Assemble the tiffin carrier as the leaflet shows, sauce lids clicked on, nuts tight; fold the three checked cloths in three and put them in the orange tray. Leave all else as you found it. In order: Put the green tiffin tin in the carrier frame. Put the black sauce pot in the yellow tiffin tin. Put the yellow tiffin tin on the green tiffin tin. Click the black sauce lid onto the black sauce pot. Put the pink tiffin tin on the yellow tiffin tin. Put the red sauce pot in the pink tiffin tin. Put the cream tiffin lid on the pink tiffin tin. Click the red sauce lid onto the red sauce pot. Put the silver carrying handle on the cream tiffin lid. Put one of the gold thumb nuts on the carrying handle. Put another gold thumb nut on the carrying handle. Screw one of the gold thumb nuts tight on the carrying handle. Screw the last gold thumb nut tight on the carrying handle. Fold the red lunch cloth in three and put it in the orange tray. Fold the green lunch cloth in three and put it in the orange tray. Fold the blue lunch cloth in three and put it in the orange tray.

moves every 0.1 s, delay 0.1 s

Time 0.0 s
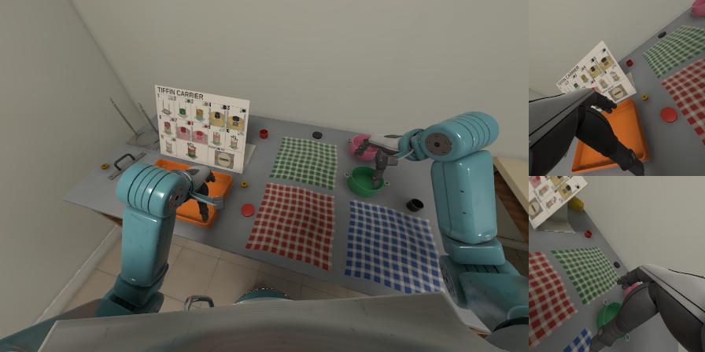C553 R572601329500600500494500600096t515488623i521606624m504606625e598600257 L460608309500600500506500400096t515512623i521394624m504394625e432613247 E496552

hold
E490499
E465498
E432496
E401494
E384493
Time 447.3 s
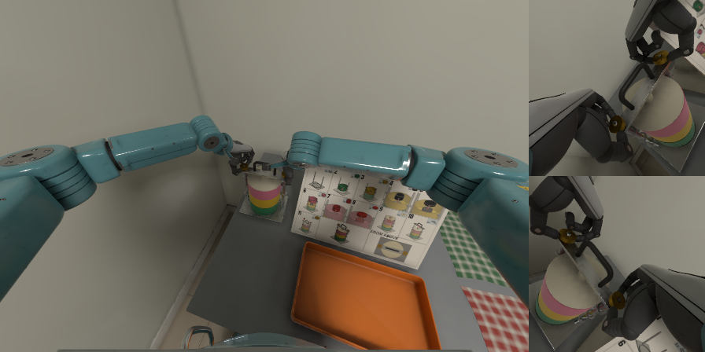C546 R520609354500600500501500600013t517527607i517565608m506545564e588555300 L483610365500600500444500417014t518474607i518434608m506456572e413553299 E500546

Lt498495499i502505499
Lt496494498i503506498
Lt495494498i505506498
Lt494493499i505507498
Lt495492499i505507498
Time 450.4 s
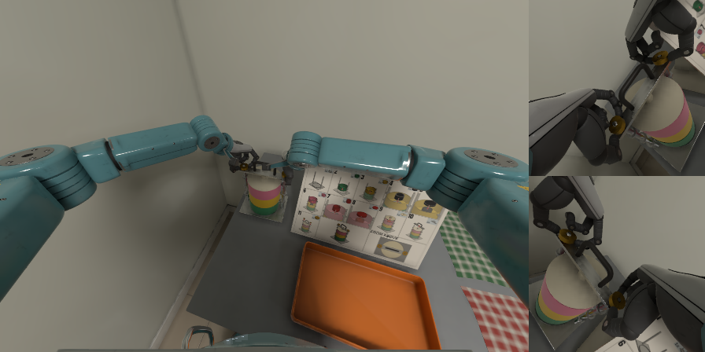C546 R520609354500600500501500600013t517527607i517565608m506545564e587555300 L483610365500600500444500417011t503472606i531436607m506456572e413553299 E500546

Lt511504500i491494500
Lt514504500i487496500
Lt511502500
Lt506499500i494503500
Lt502495499i499506499
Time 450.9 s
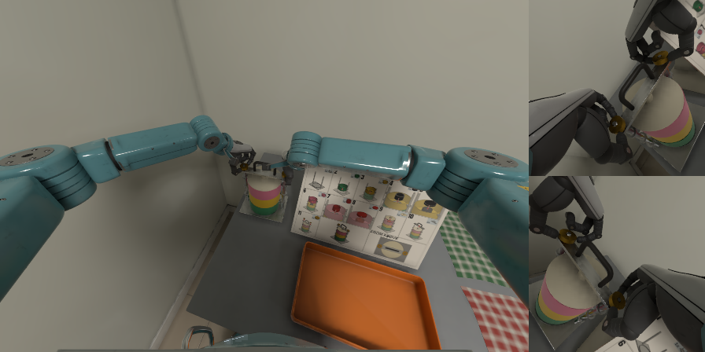C546 R520609354500600500501500600013t517527607i517565608m506545564e588555300 L483610365500600500444500417018t518476607i518430608m506456572e413553299 E500546

Lt501493499i501508499
Lt499493499i501507499
Lt498494499
Lt497494498i502505498
Lt496494498i504506498
Lt495494498i505506498
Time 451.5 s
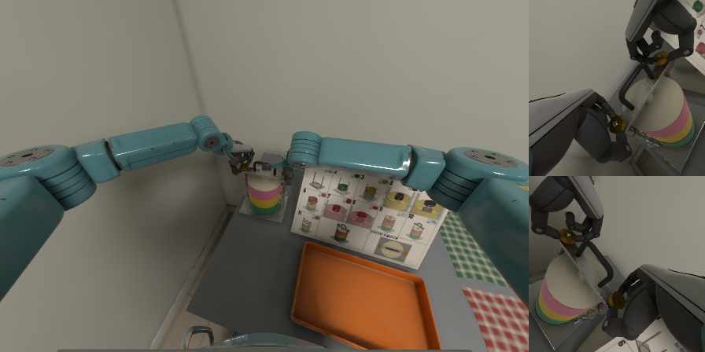C546 R520609354500600500501500600013t517527607i517565608m506545564e588555300 L483610365500600500444500417014t517474607i518434608m506456572e413553299 E500546

Lt495493499i505507498
Lt495492499i504507498
Li503507498
Lt498492498i502507498
Lt497499499i503501499
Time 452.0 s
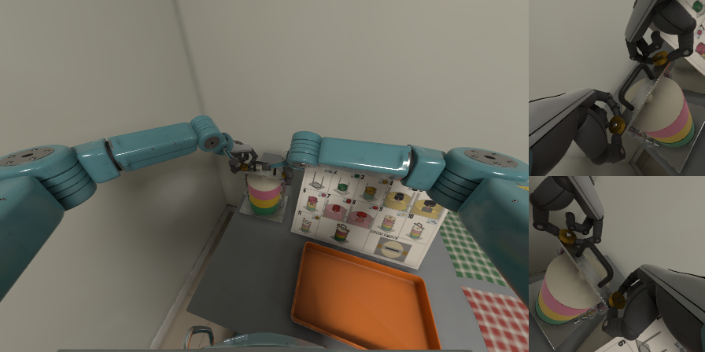C546 R520609354500600500501500600013t517527607i517565608m506545564e587555300 L483610365500600500444500417010t508471607i527437608m506456572e413553299 E500546

Lt496502500i504498500
Lt497503500i503496500
Lt501503500i499495500
Lt508504500i492494500
Lt513504500i487495500
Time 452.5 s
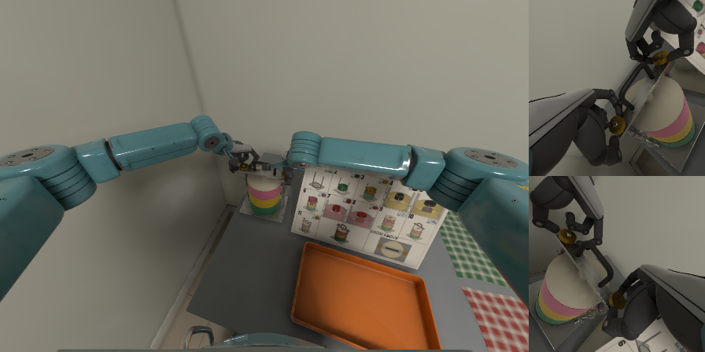C546 R520609354500600500501500600013t517527607i517565608m506545564e588555300 L483610365500600500444500417013t504473607i531434608m506456572e413553299 E500546

Lt513503500i488497500
Lt508500499i493501499
Lt504496499i498505499
Lt501493499i500508499
Lt499493499i501508499
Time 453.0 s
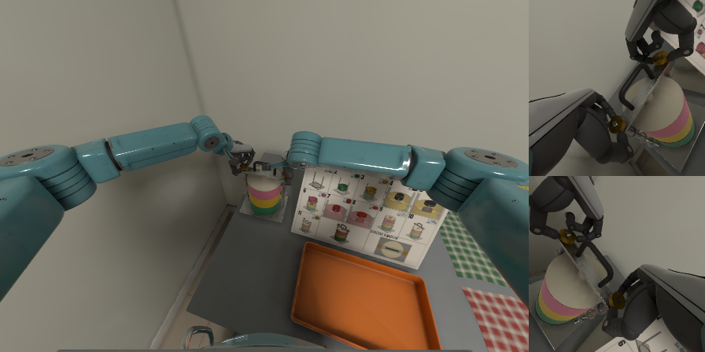C546 R520609354500600500501500600013t517527607i517565608m506545564e588555300 L483610365500600500444500417017t518476606i517431608m506456572e413553299 E500546

hold
Lt498495499i502505498
Lt496494499i503505498
Lt495494498i504506498
Lt495493498i505506498
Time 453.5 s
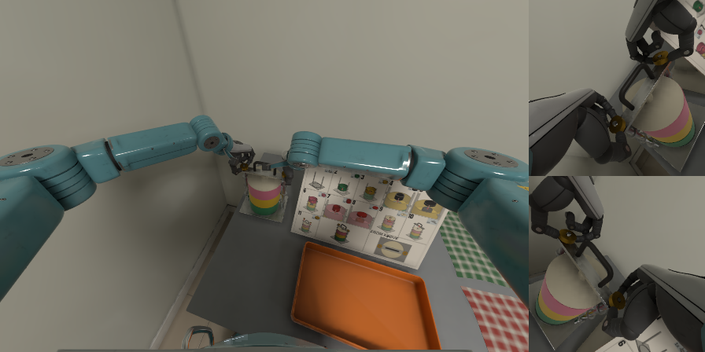C546 R520609354500600500501500600013t517527607i517565608m506545564e588555300 L483610365500600500444500417014t515474607i519434608m506456572e413553299 E500546

Lt495492498i505507498
Lt496492499i504507498
Lt497492499i503507498
Lt497498500i503502500
Lt496501500i503499500
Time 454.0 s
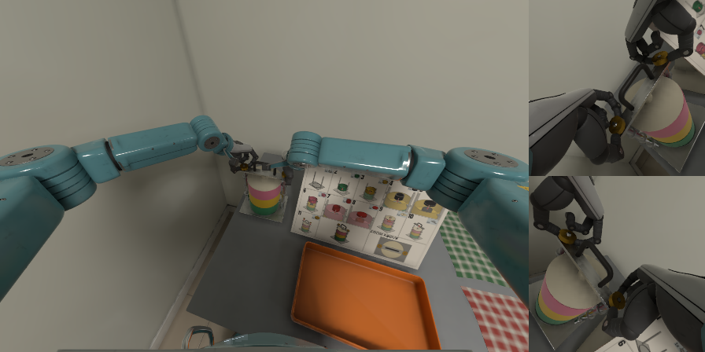C546 R520609354500600500501500600013t517527607i517565608m506545564e587555300 L483610365500600500444500417008t506470607i529438608m506456572e413553299 E500546

Lt496503500i503497500
Lt499503499i501496499
L500501500t505504500i495495500
Lt511504500i489495500
Lt514503500i487496500
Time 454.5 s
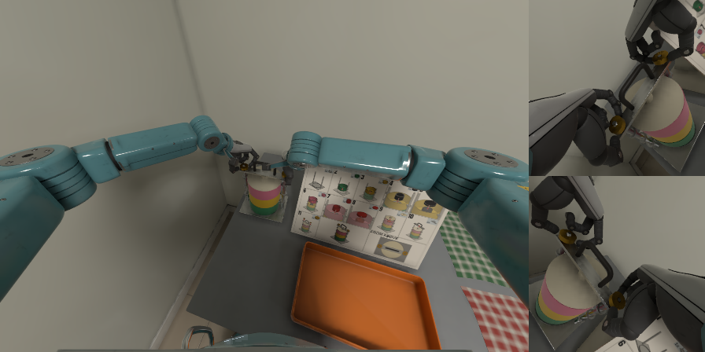C546 R520609354500600500501500600013t517527607i517565608m506545564e587555300 L483610365500600500444500417015t506474607i528432608m506456572e413553299 E500546

Lt511501500i491499500
Lt506498499i496503499
Lt502494499i500507499
Lt500493499i501508499
Lt499494499i501506499
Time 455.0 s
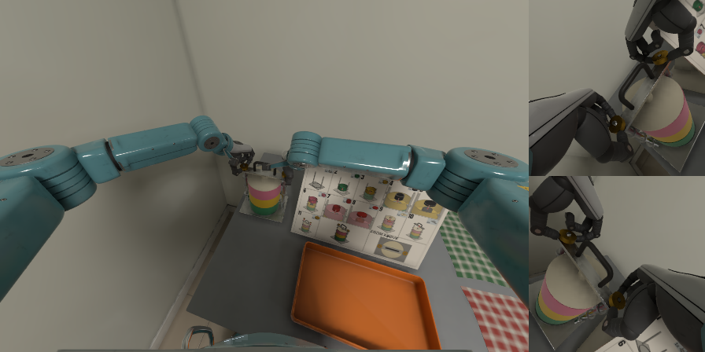C546 R520609354500600500501500600013t517527607i517565608m506545564e588555300 L483610365500600500444500417015t519474606i517433608m506456572e413553299 E500546

Lt498495499
Lt497494498i503505498
Lt496494498i504506498
Lt494493498i505506498
Lt494493499i504507498
Lt495492499i504507498
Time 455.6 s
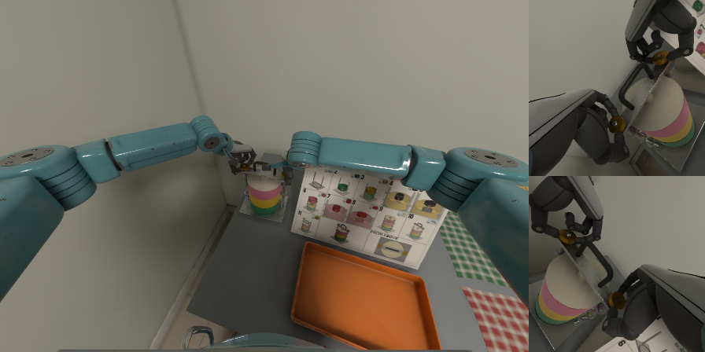C546 R520609354500600500501500600013t517527607i517565608m506545564e588555300 L483610365500600500444500417013t512473607i523434608m506456572e413553299 E500546

Lt496492499i503507498
Li502507498
Lt497499500i503501500
Lt496503500i504497500
Li502496500
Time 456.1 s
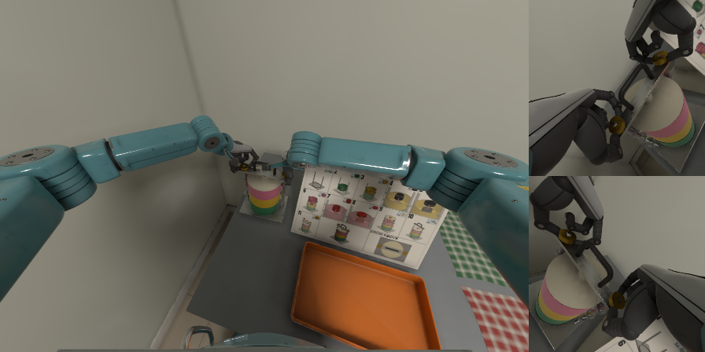C546 R520609354500600500501500600013t517527607i517565608m506545564e587555300 L483610365500600500444500417009t505470607i530437608m506456572e413553299 E500546

Lt502504499i497495499
Lt509504500i491495500
Lt514504500i487496500
Lt513502500
Lt508499499i495501499
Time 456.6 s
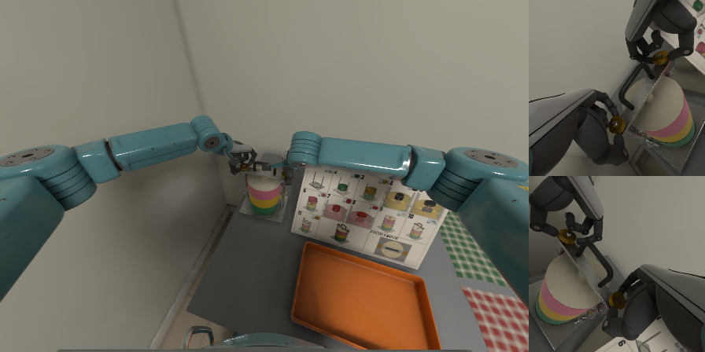C546 R520609354500600500501500600013t517527607i517565608m506545564e587555300 L483610365500600500444500417018t516476607i519430608m506456572e413553299 E500546

Lt503496499i499505499
Lt500493499i500508499
Lt499493499
Lt498494499i500506499
Lt497494498i502505498
Lt496494498i503506498
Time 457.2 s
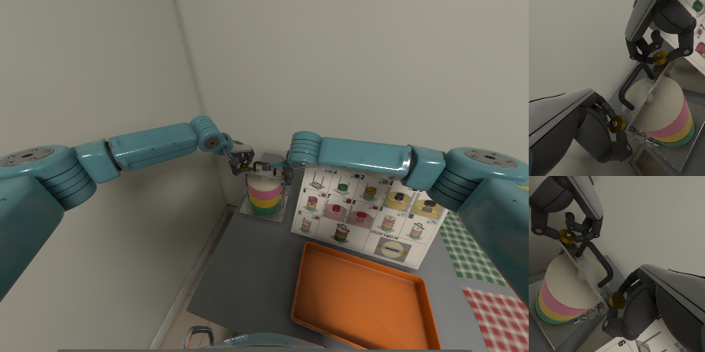C546 R520609354500600500501500600013t517527607i517565608m506545564e588555300 L483610365500600500444500417014t517474607i517434608m506456572e413553299 E500546

Lt495494498i505506498
Rt498502498i501495498 Lt495493499i506507498
Lt495493499i505507498
Lt496492499i504508498
Lt497493498
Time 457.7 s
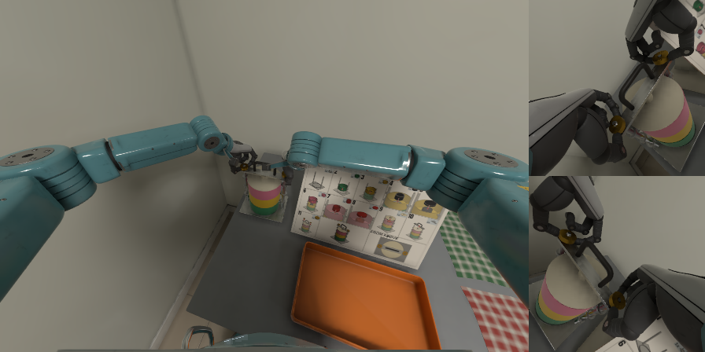C546 R520609354500600500501500600013t516527606i518565608m506545564e587555300 L483610365500600500444500417009t509471607i527437608m506456572e413553299 E500546

Lt496499500i503501500
Lt496502500i503498500
Lt496503500i503497500
Lt500504500i500496500
Lt506504500i494494500
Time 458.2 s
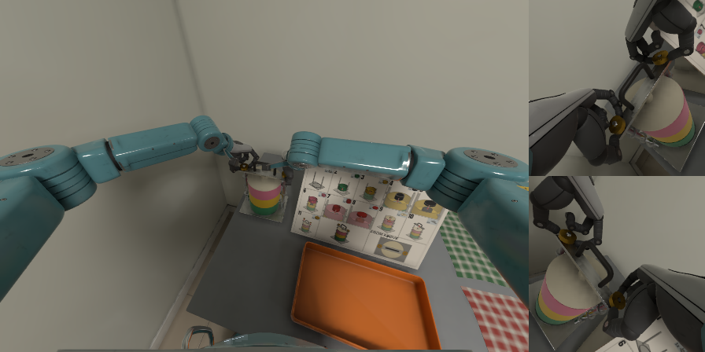C546 R520609354500600500501500600013t516527606i518565608m506545564e587555300 L483610365500600500444500417011t503472607i531435608m506456572e413553299 E500546

Lt512504500i488495500
Lt514503500i488496500
Lt510501499i492500499
Lt505497499i497504499
Rt500501499 Lt501494499i500508499
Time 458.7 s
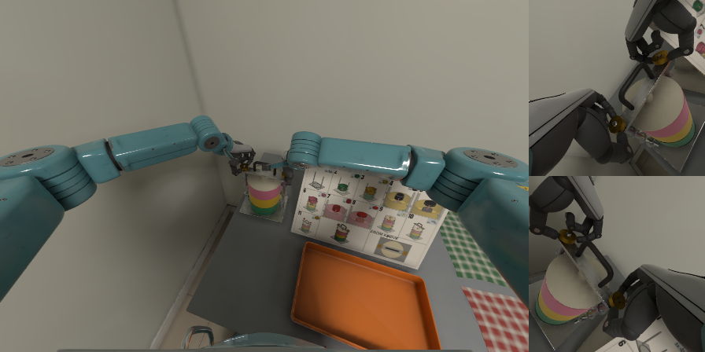C546 R520609354500600500501500600013t516527606i518565608m506545564e587555300 L483610365500600500444500417018t519476606i518430608m506456572e413553299 E500546

Lt500493499i501508499
Lt498495499
Lt497495499
Lt496495499i503505499
Lt495495499i504505499
Lt494494498i505506498
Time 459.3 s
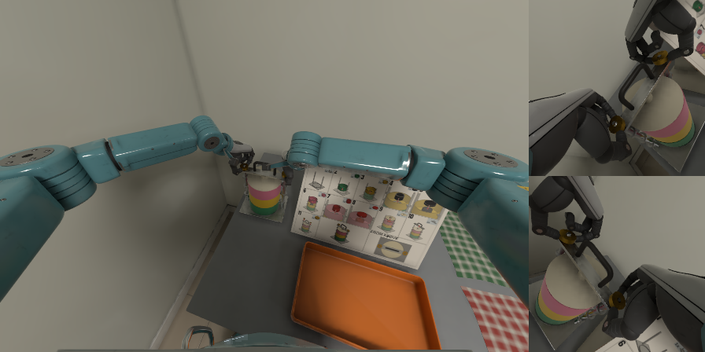C546 R520609354500600500501500600013t517526606i518565608m506545564e587555300 L483610365500600500444500417013t517473607i518435608m506456572e413553299 E500546

Lt494493498i505506498
Lt494493499i504507498
Lt495492499i503507498
hold
Lt495500500i503499500
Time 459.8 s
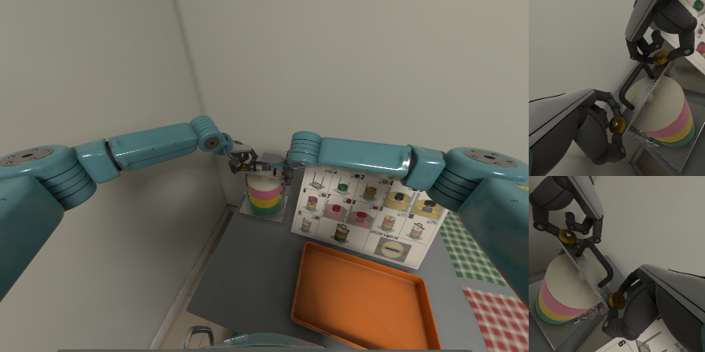C546 R520609354500600500501500600013t517526606i518565608m506545564e587555300 L483610365500600500444500417009t509471607i527437608m506456572e413553299 E500546

Lt495503499i504497500
Lt497503499i502496500
Lt504504500i497495500
Lt510504500i490494500
Lt514503500i487496500
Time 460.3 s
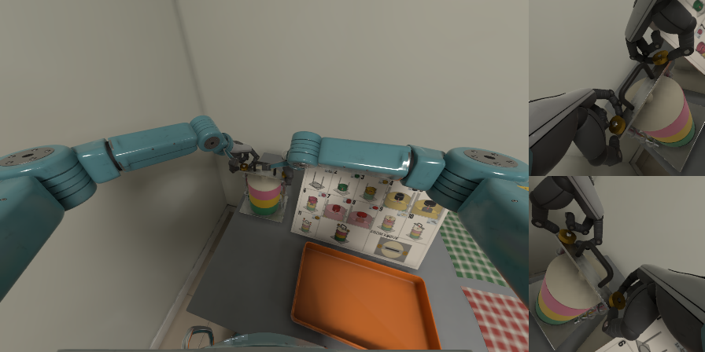C546 R520609354500600500501500600013t517526606i518565608m506545564e587555300 L483610365500600500444500417013t504473607i530434608m506456572e413553299 E500546

Lt511501500
Lt506499499i495503499
Lt502495499i499506499
Lt500493499i500508499
Lt499494499i501507499
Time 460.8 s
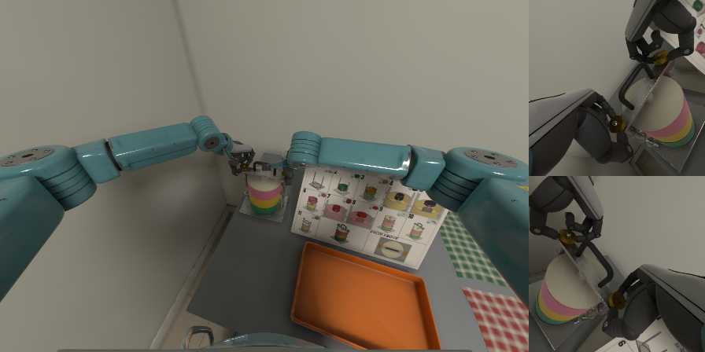C546 R520609354500600500501500600013t517526606i518565608m506545564e587555300 L483610365500600500444500417016t518475606i517432608m506456572e413553299 E500546

Lt498494499
Lt497495498i502505498
Lt496494498i503506498
Lt495494498i505506498
Lt495493499i506507498
Lt495493499i505507498
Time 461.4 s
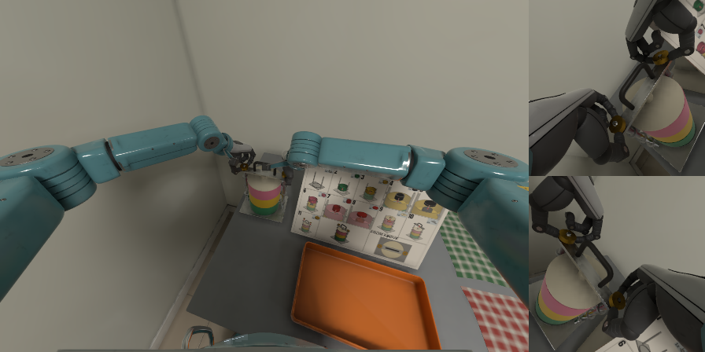C546 R520609354500600500501500600013t517526606i518565608m506545564e588555300 L483610365500600500444500417012t513473607i522435608m506456572e413553299 E500546

Lt496492499i504507498
Lt497493498
Lt496499500i503501500
Lt495502500i503497500
Lt496503500
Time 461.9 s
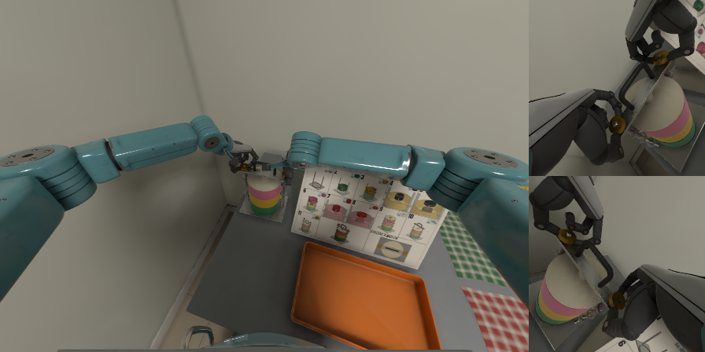C546 R520609354500600500501500600013t517526606i518565608m506545564e587555300 L483610365500600500444500417009t505471607i530437608m506456572e413553299 E500546

Lt501503500i499495500
Lt508504500i493495500
Lt513504500i488495500
Lt513503500i488497500
Lt508500499i493501499
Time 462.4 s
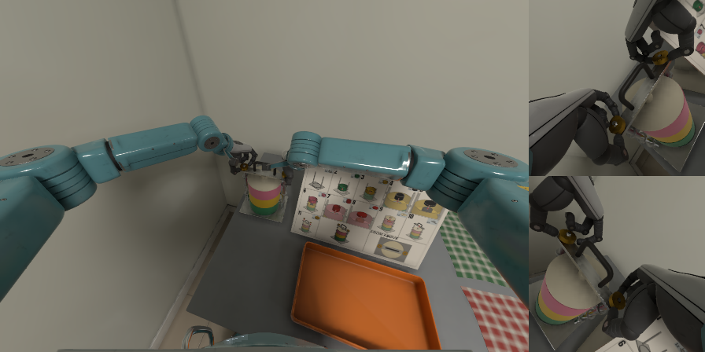C546 R520609354500600500501500600013t517526606i518565608m506545564e587555300 L483610365500600500444500417018t513476607i522430608m506456572e413553299 E500546

Lt503496499i497505499
Lt500493499i500508499
Lt499493499i501507499
hold
Lt498494498i502505498
Lt496494498i503505498
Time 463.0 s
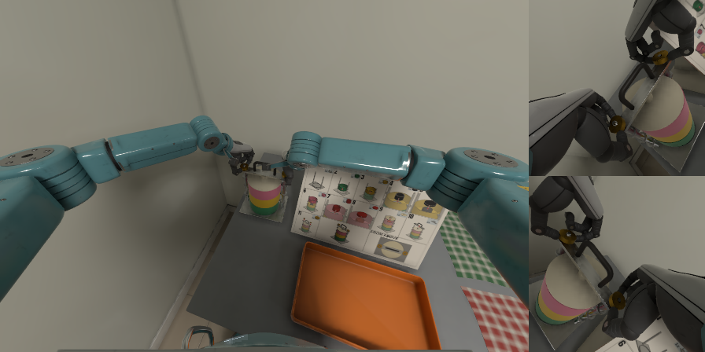C546 R520609354500600500501500600013t517526606i518565608m506545564e587555300 L483610365500600500444500417014t518474607i517434608m506456572e413553299 E500546

Lt495494498i505506498
Rt501502499 Lt494493498i505507498
Lt495493499i505507498
Lt495492499i503507498
Li502506498
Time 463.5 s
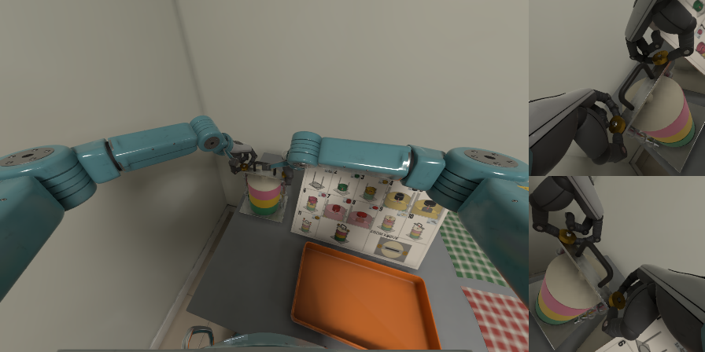C546 R520609354500600500501500600013t517527606i518565608m506545564e587555300 L483610365500600500444500417010t509471607i526437608m506456572e413553299 E500546

Lt496498500i503502500
Lt496501499i504499500
Lt495503499i504497500
Lt498503500i501496500
Lt505504500i495495500
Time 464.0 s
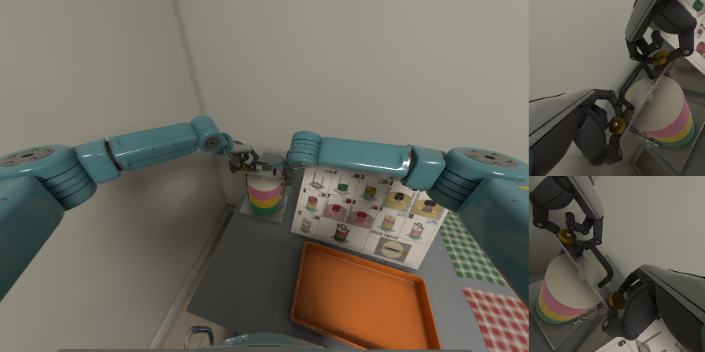C546 R520609354500600500501500600013t517527606i518565608m506545564e587555300 L483610365500600500444500417011t504472606i531435608m506456572e413553299 E500546

Lt511504500i489495500
Lt514503500i487496500
Lt510501500i491499500
Lt505498499i496503499
Lt502494499i500507499
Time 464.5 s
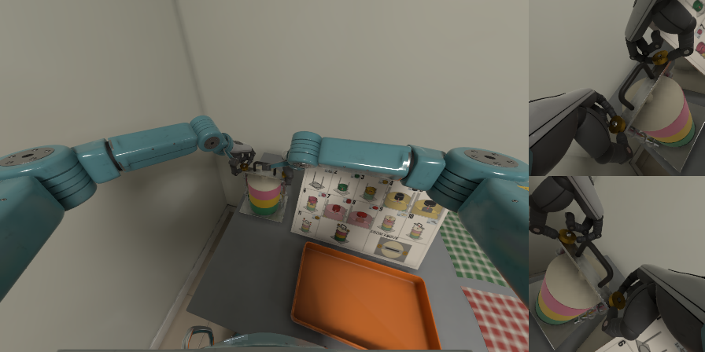C546 R520609354500600500501500600013t517527606i518565608m506545564e588555300 L483610365500600500444500417018t518476607i517430608m506456572e413553299 E500546

Lt501493499i501508499
Lt499494499i501506499
Lt498494499
Lt497494498i503505498
Lt496494498i504506498
Lt494493498i505506498
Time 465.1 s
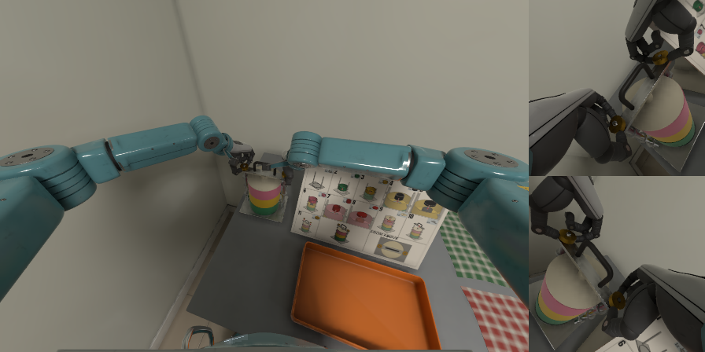C546 R520609354500600500501500600013t517527606i518565608m506545564e588555300 L483610365500600500444500417014t517474607i519434608m506456572e413553299 E500546

Lt494493499i505507498
Lt495493499i504507498
Lt496492499i503507498
hold
Lt496500500i503500500
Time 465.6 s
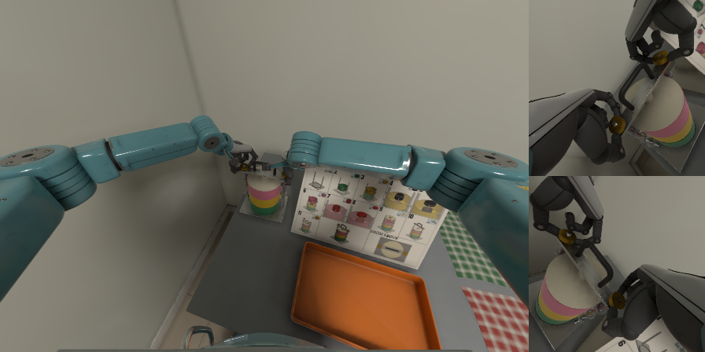C546 R520609354500600500501500600013t517527606i518565608m506545564e588555300 L483610365500600500444500417008t508470607i528438608m506456572e413553299 E500546

Lt495503499i504497500
Lt496503499i503496500
L500501500t502503500i498495500
Lt509504500i491495500
Lt514504500i487496500
